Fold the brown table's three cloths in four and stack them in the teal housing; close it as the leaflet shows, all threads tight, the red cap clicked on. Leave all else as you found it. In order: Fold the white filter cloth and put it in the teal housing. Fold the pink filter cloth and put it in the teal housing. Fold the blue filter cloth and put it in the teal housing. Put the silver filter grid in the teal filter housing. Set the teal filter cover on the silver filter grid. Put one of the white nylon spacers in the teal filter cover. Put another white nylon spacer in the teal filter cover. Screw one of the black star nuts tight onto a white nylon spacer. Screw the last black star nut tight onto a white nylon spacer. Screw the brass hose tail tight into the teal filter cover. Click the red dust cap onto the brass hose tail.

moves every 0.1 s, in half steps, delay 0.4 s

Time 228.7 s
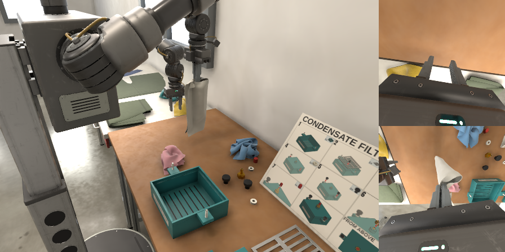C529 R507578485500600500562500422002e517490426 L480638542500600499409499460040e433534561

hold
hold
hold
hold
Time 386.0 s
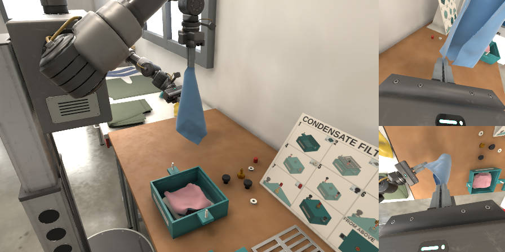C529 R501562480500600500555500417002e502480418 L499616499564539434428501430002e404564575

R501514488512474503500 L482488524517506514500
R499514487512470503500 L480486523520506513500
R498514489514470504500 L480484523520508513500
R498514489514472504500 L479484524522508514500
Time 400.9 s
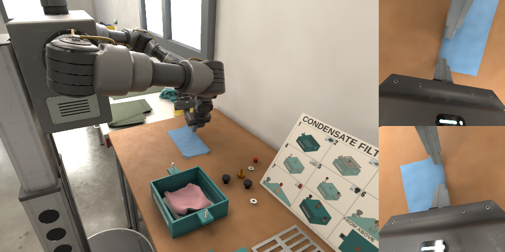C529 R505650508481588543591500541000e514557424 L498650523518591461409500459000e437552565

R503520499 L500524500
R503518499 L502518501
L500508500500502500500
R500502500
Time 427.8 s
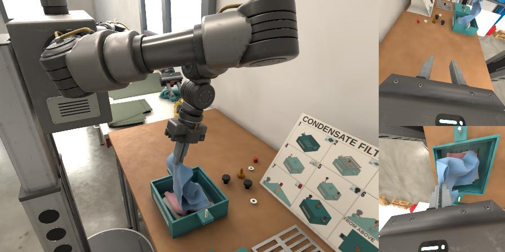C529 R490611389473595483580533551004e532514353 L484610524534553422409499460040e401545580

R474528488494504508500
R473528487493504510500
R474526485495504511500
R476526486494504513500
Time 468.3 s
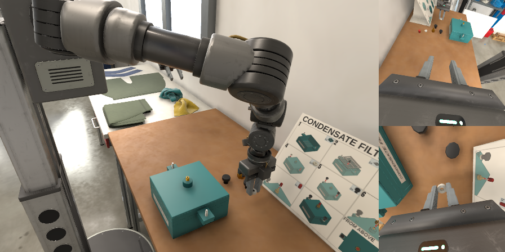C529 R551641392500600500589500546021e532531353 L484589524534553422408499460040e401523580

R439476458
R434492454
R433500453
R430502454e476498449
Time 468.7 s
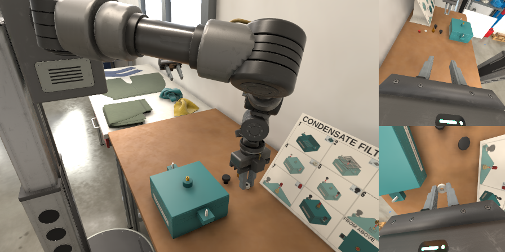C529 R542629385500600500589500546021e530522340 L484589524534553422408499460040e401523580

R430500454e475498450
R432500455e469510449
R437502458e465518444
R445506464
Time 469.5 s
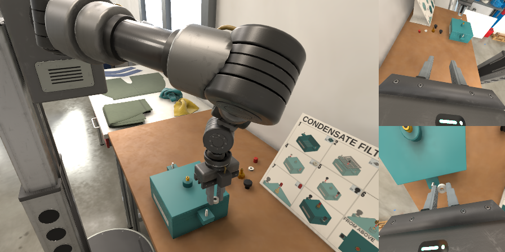C529 R516628367500600500589500546021e520522319 L484589524534553422408499460040e401523580

hold
hold
R498500499
R497502501
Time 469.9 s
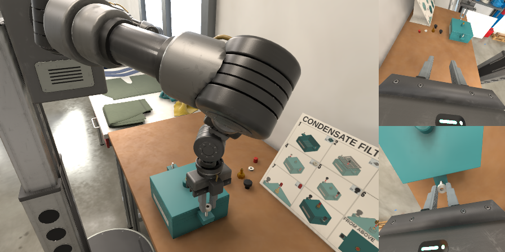C529 R512631365500600500589500546021e518525315 L484589524534553422409499460040e401523580

R497504501
R497506501
R496508499
R497510501
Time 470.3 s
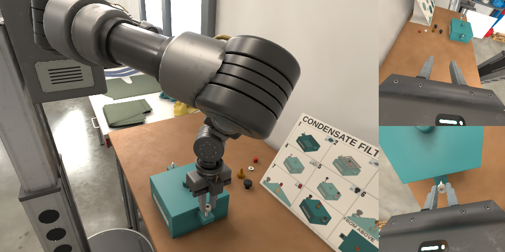C529 R512631365500600500589500546021e518525315 L484589524534553422409499460040e401523580

R498512499
R500512500
R500512500
R500510500
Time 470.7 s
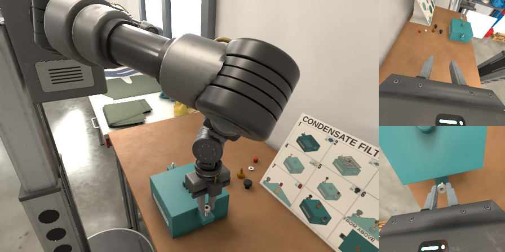C529 R511632365500600500589500546021e518526315 L484589524534553422409499460040e401523580

R500510500
R500510500
R500510500
R500510500
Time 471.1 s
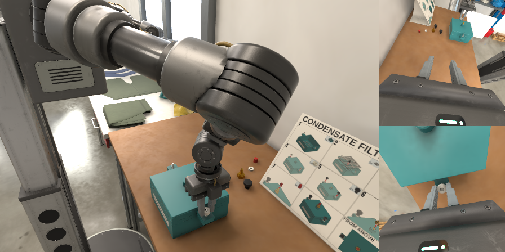C529 R511635365500600500589500546021e518528316 L484589524534553422409499460040e401523580

R500510500
R500508500
R500500500
hold
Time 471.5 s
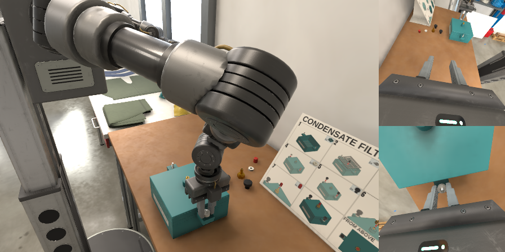C529 R512637365500600500589500546021e518528316 L484589524534553422409499460040e401523580

R500500500
hold
hold
hold
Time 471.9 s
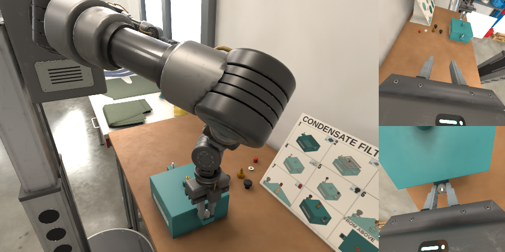C529 R511637365500600500589500546021e518529317 L484589524534553422409499460040e401523580

R500500500500500500512
hold
hold
hold
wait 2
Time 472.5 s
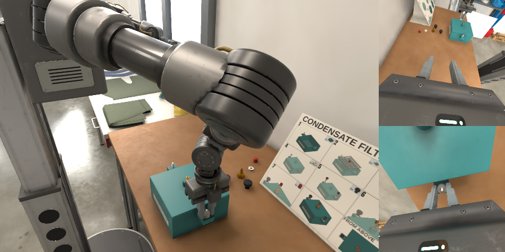C529 R512637365500600500589500546021e518529317 L484589524534553422409499460040e401523580

R498480499
R501460503
R512446518501502498503
R526448534
R541464554
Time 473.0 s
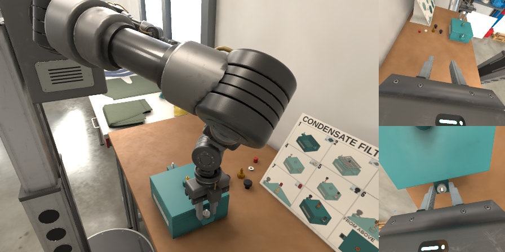C529 R512637365500600500589500546033e518529317 L484589524534553422409499460040e401523580

R551486565
R557498574
R557500574e539496576
R557500574
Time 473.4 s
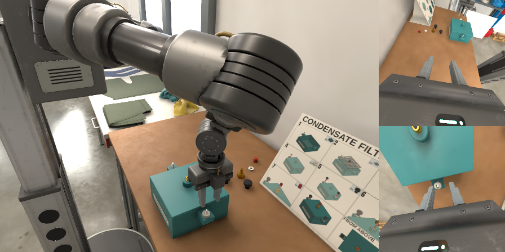C529 R515627369501600501589499545036e519524317 L484589523534553422409499460040e401523580

R556500571500500500500
R555500572
R554500574
R553504576
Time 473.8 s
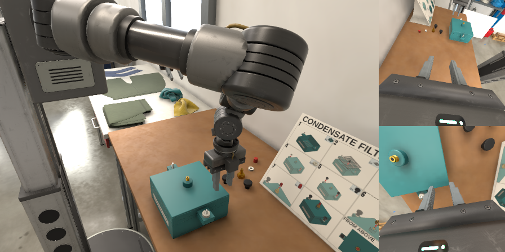C529 R526626383500600500589500545036e526524330 L485589524534553422409499460040e401523580

R550508576
R549510578
R547510577
R548510580
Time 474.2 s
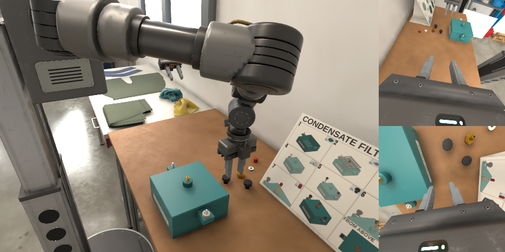C529 R537627398500600500589500545036e532524345 L484589524534553422409499460040e401523580

R549510578
R549510578
R547510577
R544510572
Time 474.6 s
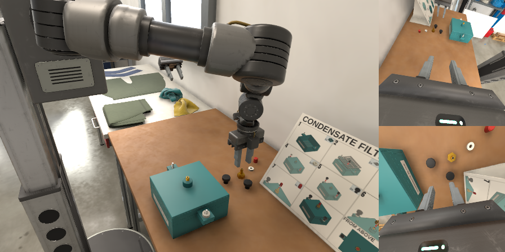C529 R547629414500600500589500545036e534526362 L484589524534553422409499460040e401523580

R539508564
R532506550
R522504536
R512502518
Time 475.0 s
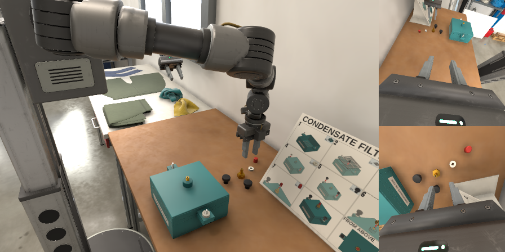C529 R556631429500600500589500545036e533529381 L484589524534553422409499460040e401523580

R504502508
hold
hold
hold
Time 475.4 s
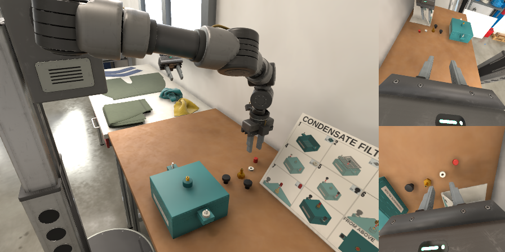C529 R562632439500600500589500545036e529532396 L484589524534553422409499460040e401523580

R500504500 L500504500
R500516500e501512498 L500518500e500516500
R498534499e501530498 L500534500e500536500
R498550499e500546500 L500550500e500548500
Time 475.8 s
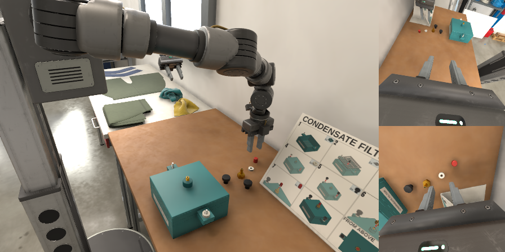C529 R562632439500600500589500545036e529532397 L484589524534553422409499460040e401523580

R502554501e499552502 L500554500e501552498
R500556500e498556503 L500556500e501552498
R500548500e500548500 L500546500e500548500
R500532500e503536495 L500532500e497538501
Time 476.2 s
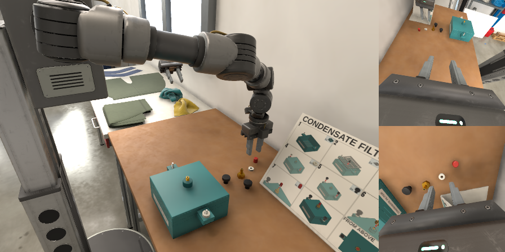C529 R562637439500600500589500545036e529535398 L484593524534553422408499460040e401526580

R500514500
R501502498
hold
L498502499
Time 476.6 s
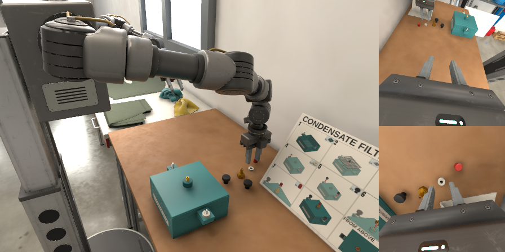C529 R562648439500600500589500545036e529547398 L485605524534553422408499460040e401538580

hold
hold
R500504500
R498510499500500500497
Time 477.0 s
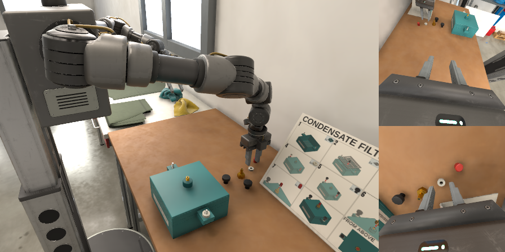C529 R562648439500600500589500545036e529548397 L484605524534553422408499460040e401539580

R498518499
R498524499
R499528502
R500528500
R500524500500498500500
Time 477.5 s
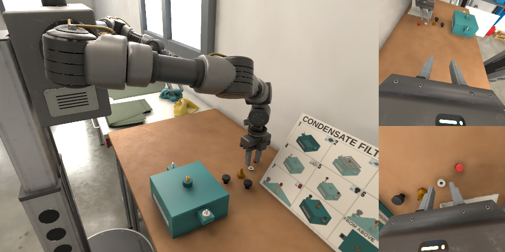C529 R562649439500600500589500545036e529548398 L484605524534553422408499460040e401539580

R498518499
R499510502500500500497
R500504500
hold
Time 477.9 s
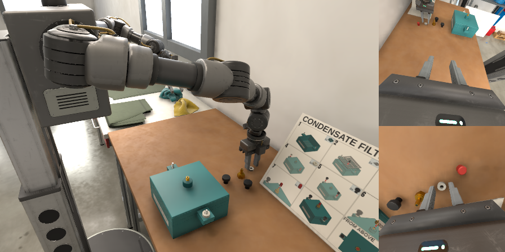C529 R562654439500600500589500545033e527552400 L484605524534553422409499460040e401539580

hold
hold
hold
R500500500500500500495
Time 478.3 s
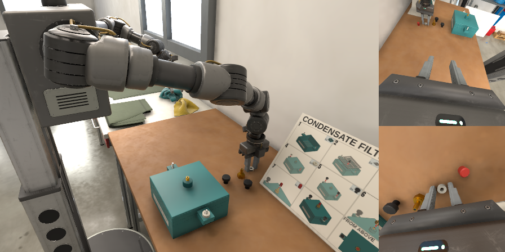C529 R562657439500600500589500546030e526554401 L484605524534553422409499460040e401539580

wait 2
R500500500500500500495
hold
R500500500500500500495
hold
R498500499500500500495
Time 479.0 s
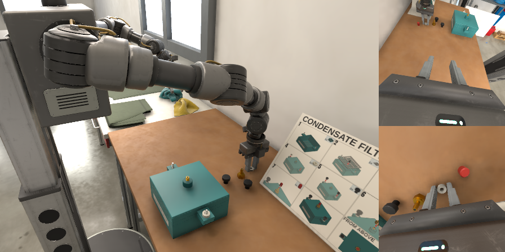C529 R562657439500600500589500546025e526554401 L484605524534553422409499460040e401539580

hold
hold
R500496500
R500482500
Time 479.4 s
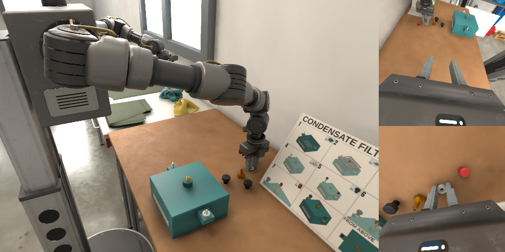C529 R562657439500600500589500546020e526554402 L484605524534553422409499460040e401539580

R501462498
R498440496
R489428495
R469434492
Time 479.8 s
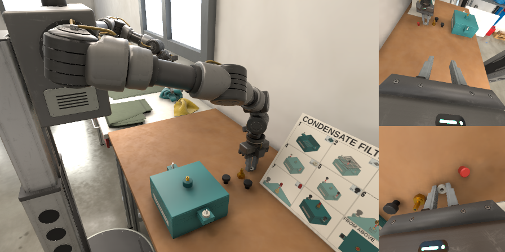C529 R562657439500600500589500546020e526554401 L484605524534553422409499460040e401539580

R448444485
R433456482
R428460481
R427462480
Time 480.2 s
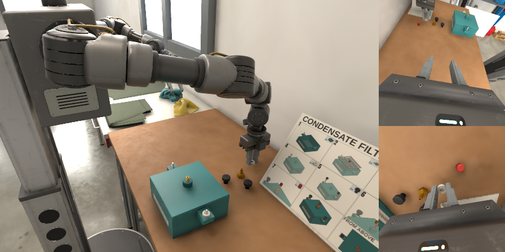C529 R561647439500600500589500546020e530546396 L484605524534553422408499460040e401539580

R428464481
R428466481
R426468482
R423478478
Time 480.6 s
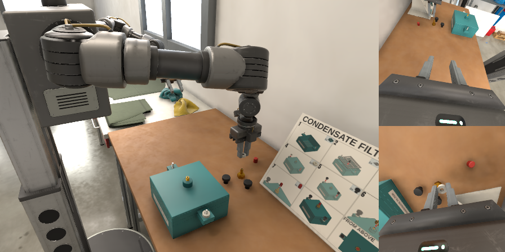C529 R549637436501600500589499546020e534538384 L484605524534553422408499460040e401539580

R422490477
R419498478e501496491
R421500479e500486507
R421500479e499488512
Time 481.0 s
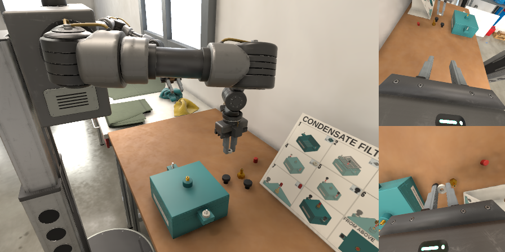C529 R533629432500600500589499546020e535534376 L484605524534553422408499460040e401539580

R419500478e498498513
R417502476
R419500478
R419500478e495508533
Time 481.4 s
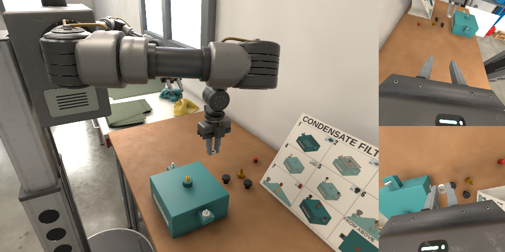C529 R519628427500600500589499546020e535533375 L484605524534553422408499460040e401539580

R421500479e496492546
R425502479e492490555
R436504481
R452512485
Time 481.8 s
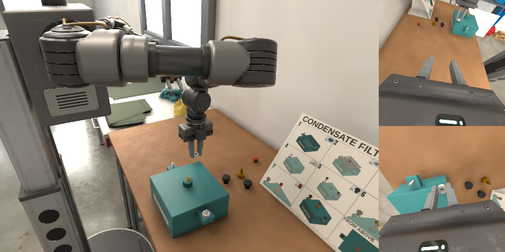C529 R503628423500600500589500546020e535534378 L484605524534553422408499460040e401539580

R472518488
R487514494
hold
hold
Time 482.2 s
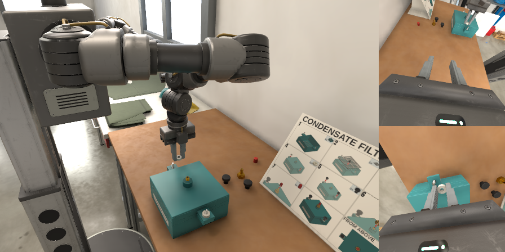C529 R488629419500600500589500546020e533534388 L484605524534553422408499460040e401539580

hold
hold
R499502502
R499506502
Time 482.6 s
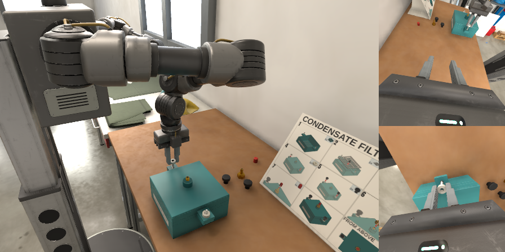C529 R485631418500600500589500546020e532537390 L485605524534553422408499460040e401539580

R498508503
R498510503
R499510502
R500510500
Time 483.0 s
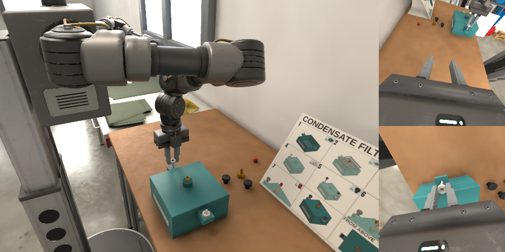C529 R484631418500600500589500546020e532537391 L484605524534553422409499460040e401539580

R500510500
R500512500
R500512500
R500510500
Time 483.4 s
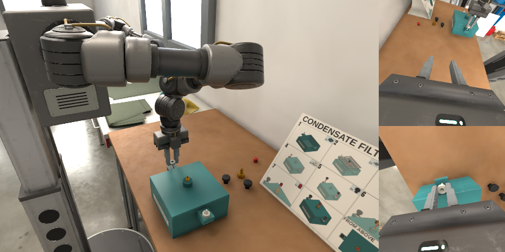C529 R484633418500600500589500546020e532539391 L484605524534553422409499460040e401539580

R500510500
R500510500
R500510500
R501508498
